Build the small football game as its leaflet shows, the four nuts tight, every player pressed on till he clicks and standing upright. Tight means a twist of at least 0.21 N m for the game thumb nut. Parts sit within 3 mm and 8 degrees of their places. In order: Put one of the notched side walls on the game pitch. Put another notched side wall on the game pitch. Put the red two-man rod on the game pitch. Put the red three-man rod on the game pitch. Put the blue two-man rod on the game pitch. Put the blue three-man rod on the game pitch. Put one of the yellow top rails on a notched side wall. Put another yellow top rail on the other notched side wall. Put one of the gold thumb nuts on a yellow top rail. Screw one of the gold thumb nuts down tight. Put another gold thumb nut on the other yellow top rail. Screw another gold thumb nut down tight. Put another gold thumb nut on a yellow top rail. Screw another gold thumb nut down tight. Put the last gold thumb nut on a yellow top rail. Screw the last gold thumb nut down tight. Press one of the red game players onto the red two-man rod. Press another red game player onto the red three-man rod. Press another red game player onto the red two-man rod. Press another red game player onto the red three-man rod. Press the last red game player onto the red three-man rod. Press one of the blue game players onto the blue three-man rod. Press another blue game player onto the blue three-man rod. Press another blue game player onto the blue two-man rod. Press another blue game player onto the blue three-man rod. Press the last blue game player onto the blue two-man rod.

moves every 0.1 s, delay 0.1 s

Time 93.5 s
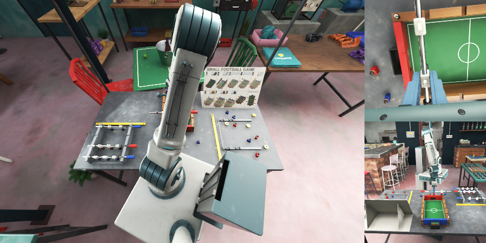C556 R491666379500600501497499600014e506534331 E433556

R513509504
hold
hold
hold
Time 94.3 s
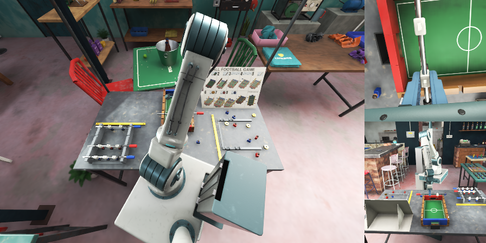C556 R499671381500600501497499600014e511538334 E433556

R500533501500500501500e501521523
R500526501
R500518500
R500511500500500500518
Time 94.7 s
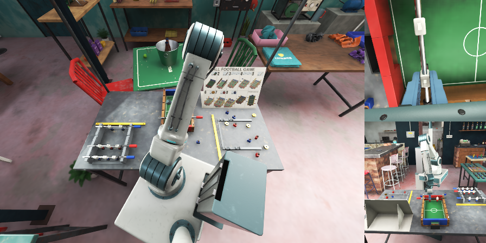C556 R499683381500600501497499600014e511545342 E433556

R500505500
hold
hold
hold
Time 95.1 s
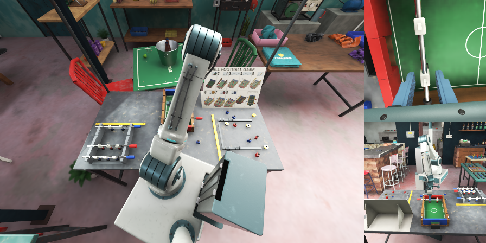C556 R499685381500600501497499600032e511547344 E433556

hold
R500494500
R499487500
R497475498
R492467495
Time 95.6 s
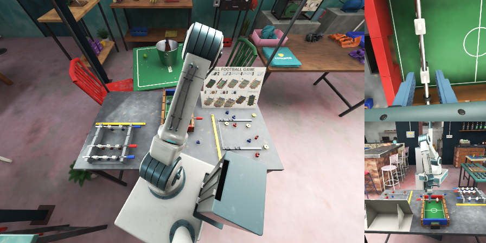C556 R499682381500600501497499600032e511545343 E433556

R478468490
R462478484
R449489479
R442496475500501500504
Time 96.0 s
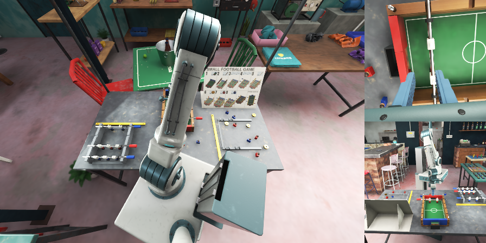C556 R488670377500600501497499600032e506536335 E433556

R439499473
R439500473
R439500473
R439500474
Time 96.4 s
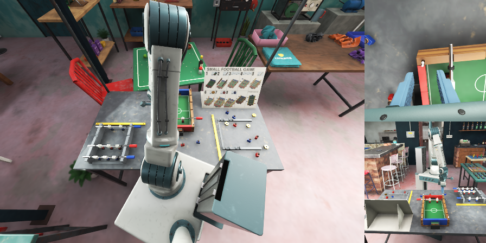C556 R463670366500600501498499600036e488532334 E433556

R439500473
R439500474499501500500
R439500474e461502495
R439500474e462504494
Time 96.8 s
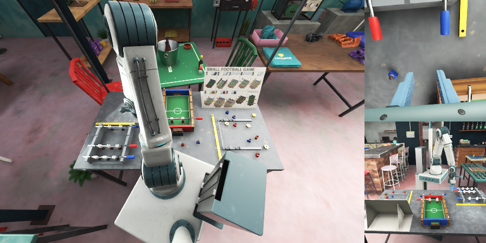C556 R438670355500600501499499600036e470531332 E433556

R439500474e461505493
R439500474e461506492
R438500474e462508491
R439501474e463510491
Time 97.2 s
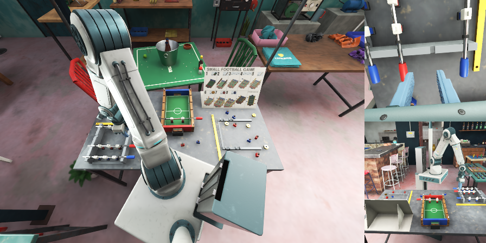C556 R413670344500600500499500600036e454533329 E433556

R440506474e462514492
R445511477500501500500e461517494
R458514482e467517497
R473514489e476514498
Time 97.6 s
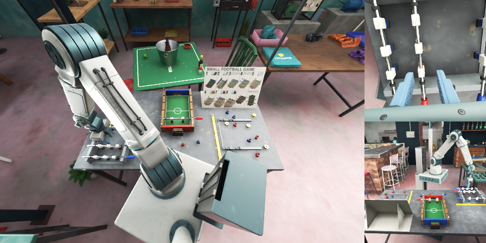C556 R390673334500600500500500600036e438538326 E433556

R488509495e488508499
Re496503500
hold
hold
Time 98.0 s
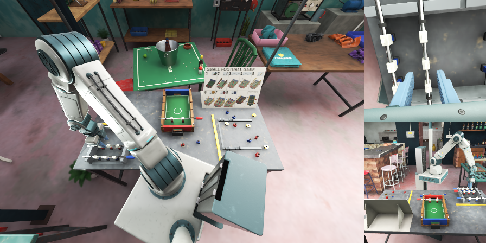C556 R385676331500600500500500600036e432542325 E433556

hold
R498515501
R496529501501500501500
R496533501
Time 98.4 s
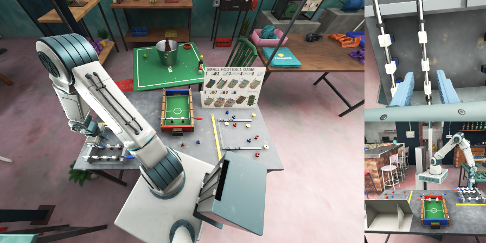C556 R384680332500600500500500600036e430543326 E433556

R498524501
R500515500500500500500
R501510500
R500505500
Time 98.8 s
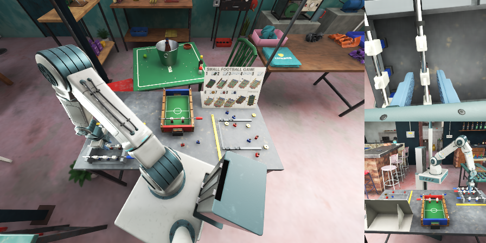C556 R384689332499600501500499600036e423550327 E433556

hold
hold
R500500500500500500471
hold
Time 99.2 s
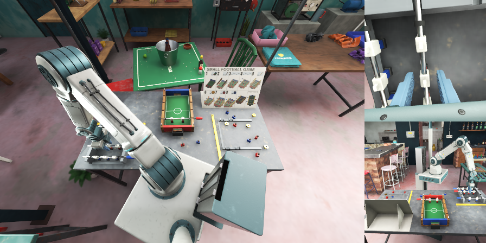C556 R384690332499600501500499600036e422551327 E433556

hold
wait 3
R500494500
R501486500
R502473502
